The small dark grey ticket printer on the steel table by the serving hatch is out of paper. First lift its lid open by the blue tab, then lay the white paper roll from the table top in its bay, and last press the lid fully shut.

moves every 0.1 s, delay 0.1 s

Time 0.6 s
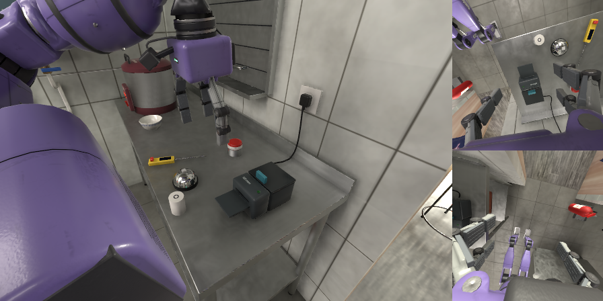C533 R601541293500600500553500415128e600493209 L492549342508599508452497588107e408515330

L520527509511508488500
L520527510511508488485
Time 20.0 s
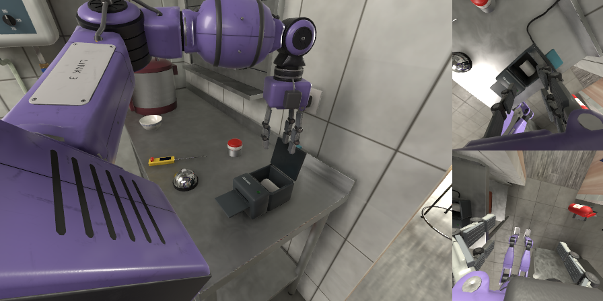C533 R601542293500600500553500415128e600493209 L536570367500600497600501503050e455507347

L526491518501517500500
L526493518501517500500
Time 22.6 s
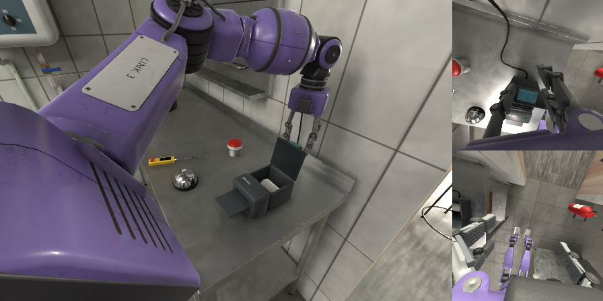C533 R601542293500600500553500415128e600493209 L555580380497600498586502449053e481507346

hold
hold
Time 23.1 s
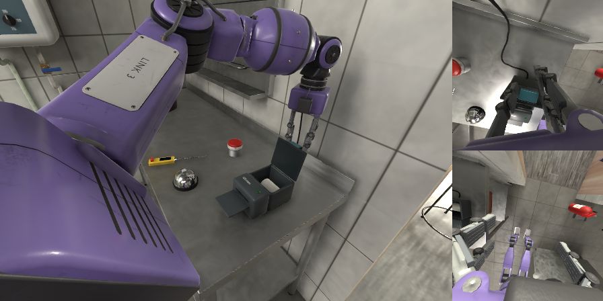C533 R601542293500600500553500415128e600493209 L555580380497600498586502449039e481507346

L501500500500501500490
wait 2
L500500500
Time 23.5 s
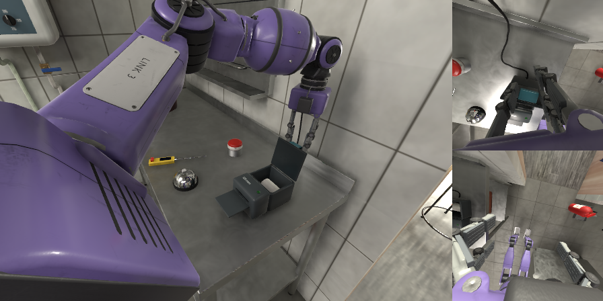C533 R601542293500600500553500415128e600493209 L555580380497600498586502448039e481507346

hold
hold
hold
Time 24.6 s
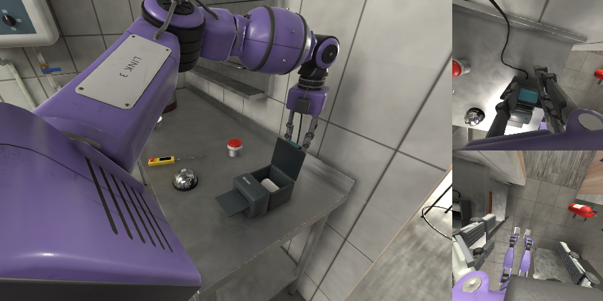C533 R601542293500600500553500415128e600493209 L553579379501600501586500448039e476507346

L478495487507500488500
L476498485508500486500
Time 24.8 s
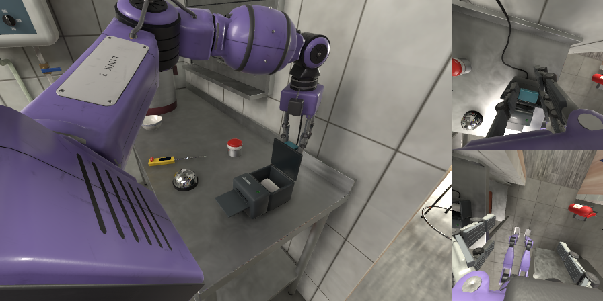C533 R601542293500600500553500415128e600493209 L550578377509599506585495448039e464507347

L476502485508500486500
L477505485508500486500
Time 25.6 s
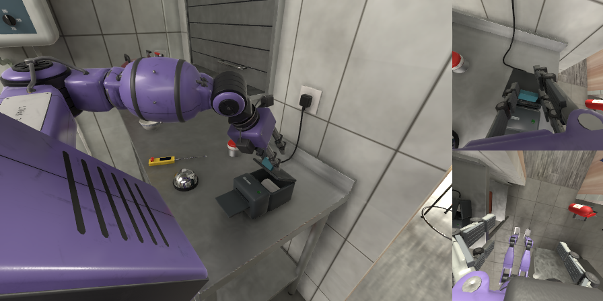C533 R601542293500600500553500415128e600493209 L531584365551579532578472444038e415530339

L492515494505500492500
L494512496503500494504
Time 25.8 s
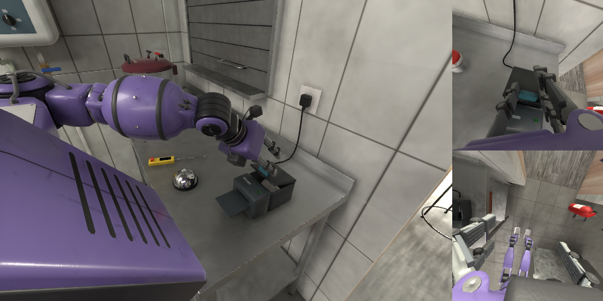C533 R601541293500600500553500415128e600493209 L528588364559572537575469442037e408535335

L497507498502500496500
L498504498501500498500
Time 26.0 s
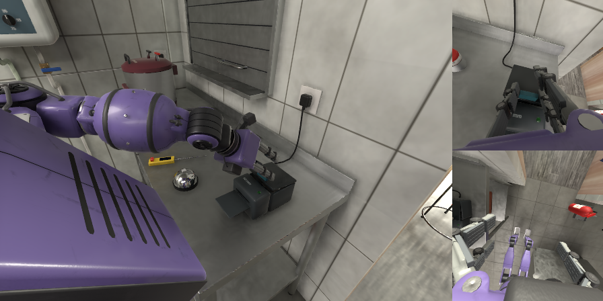C533 R601541293500600500553500415128e600493209 L527590363562568539573467441037e405538332

L499503499
L499503500500500500500
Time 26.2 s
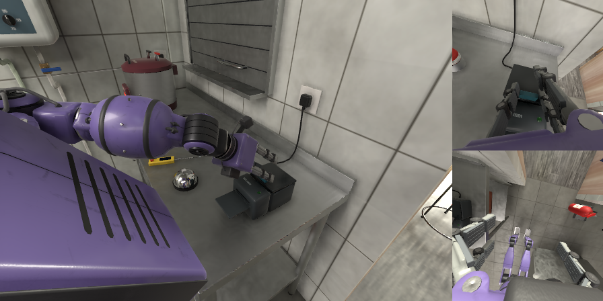C533 R601542293500600500553500415128e600493209 L526591362564566540573466440037e404540331

L499503500500500499500
L499503500500500499500
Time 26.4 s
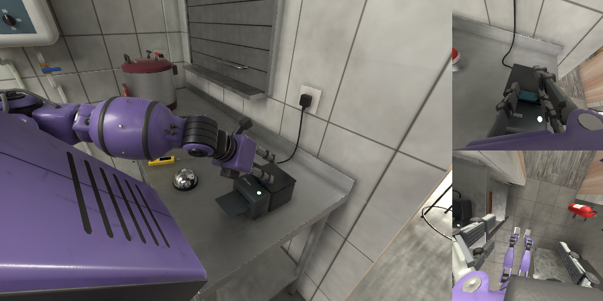C533 R601541293500600500553500415128e600493209 L526592362564565540572466440037e403541331

L499503500
L499503500500500500500
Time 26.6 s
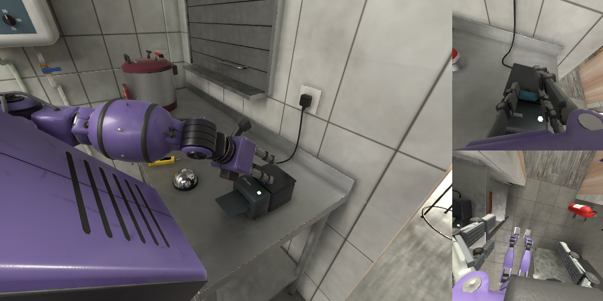C533 R601541293500600500553500415128e600493209 L526592362565564540572465440037e403541330

hold
hold
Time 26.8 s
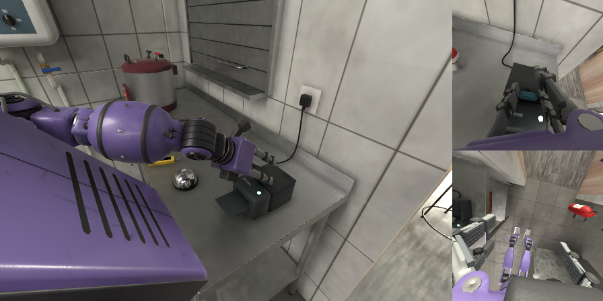C533 R601542293500600500553500415128e600493209 L526592362565564540572465440037e402542330

hold
L500501500
L500500500500500500512
hold
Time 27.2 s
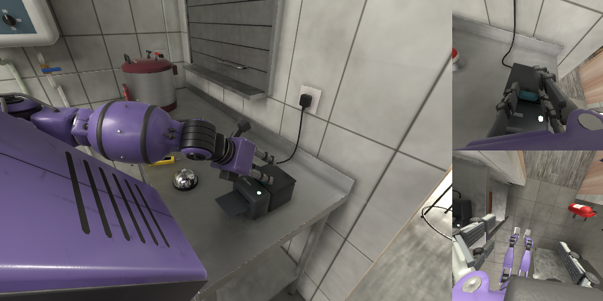C533 R601542293500600500553500415128e600493209 L526592362565564540572465440037e402542330

hold
hold
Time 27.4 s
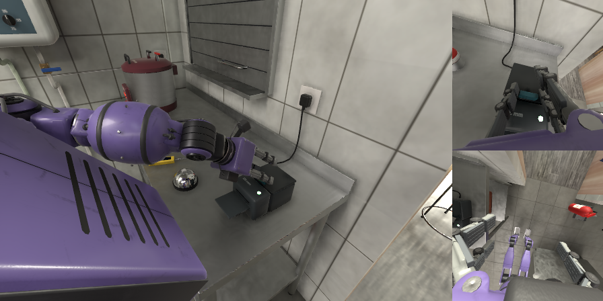C533 R601542293500600500553500415128e600493209 L526592362565564541572465440046e402542330

L500499500
L499496499
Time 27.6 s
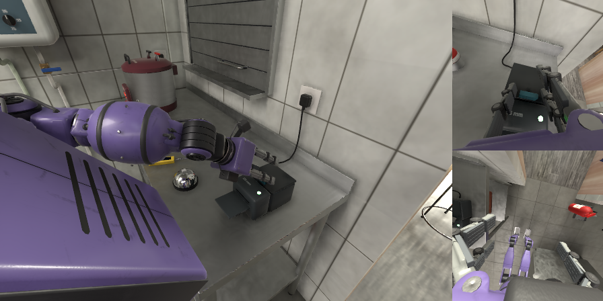C533 R601542293500600500553500415128e600493209 L526592362565564541572465440049e402542330

L497491498500500501510
L494483496
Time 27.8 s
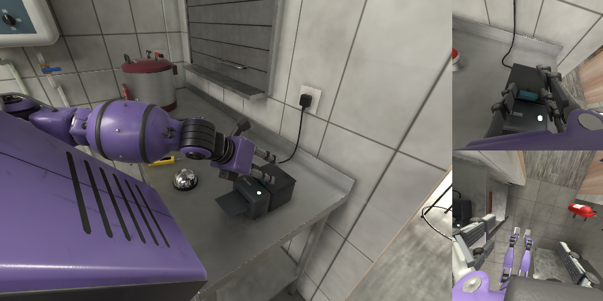C533 R601542293500600500553500415128e600493209 L526591362565564540572465440051e402542329

L492475495500500500514
L491467495
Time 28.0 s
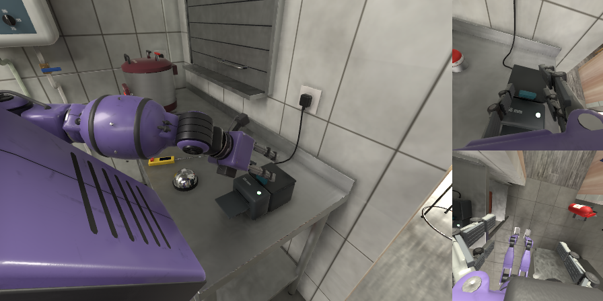C533 R601542293500600500553500415128e600493209 L524587360565564540572466440061e401541328

L491462494500500500514
L491461494
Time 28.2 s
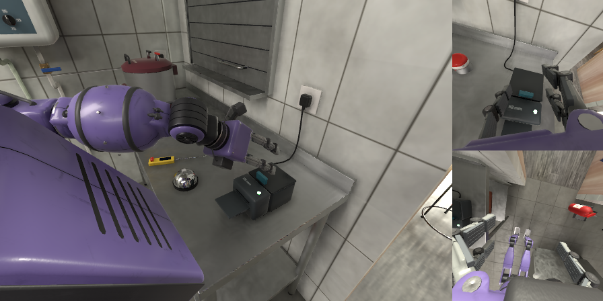C533 R601542293500600500553500415128e600493209 L522579359565564540572465440073e398539326

L492464496500500500507
L495473497
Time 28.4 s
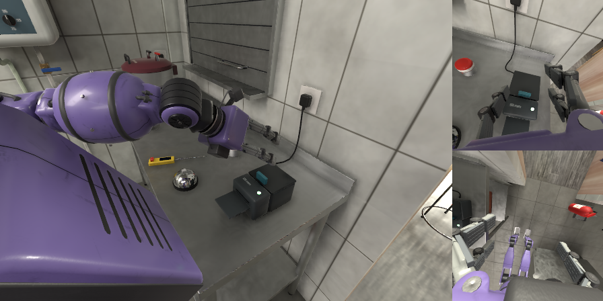C533 R601542293500600500553500415128e600493209 L520570358565564540572465440083e397538324

L497484498
L499493499
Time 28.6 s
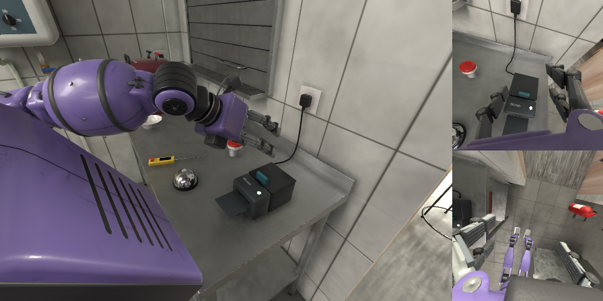C533 R601542293500600500553500415128e600493209 L519565357565564540572465440085e396537323

hold
hold
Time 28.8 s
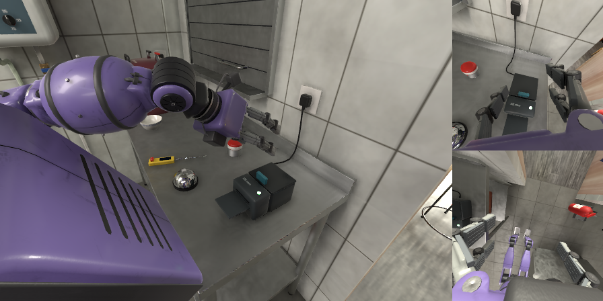C533 R601542293500600500553500415128e600493209 L519564357565564540572466440085e396537323

hold
hold
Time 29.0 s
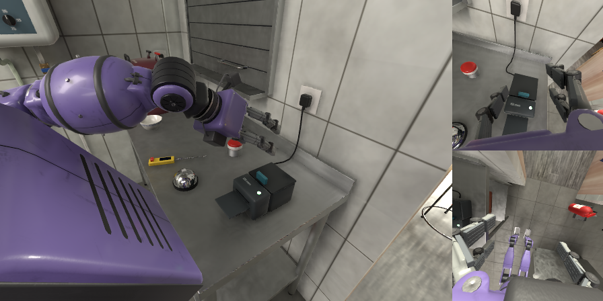C533 R601542293500600500553500415128e600493209 L519564357565564540572465440085e396537323

hold
hold
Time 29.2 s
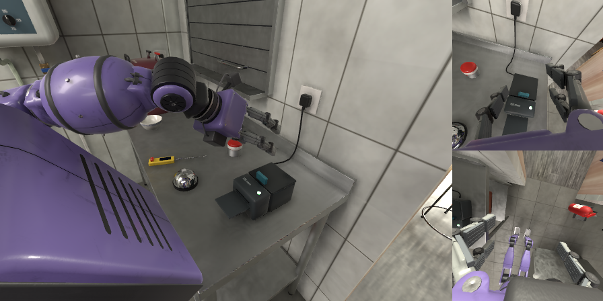C533 R601542293500600500553500415128e600493209 L519564357565564540572465440085e396537323

hold
hold
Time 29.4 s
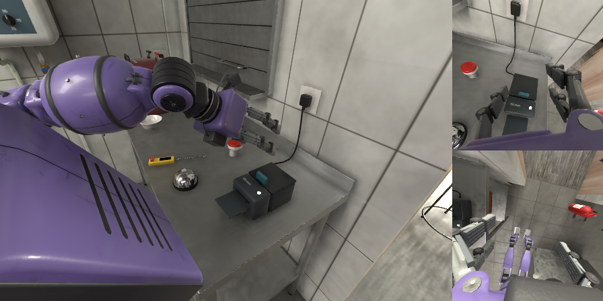C533 R601542293500600500553500415128e600493209 L519564357565564540572465440085e396537323

done
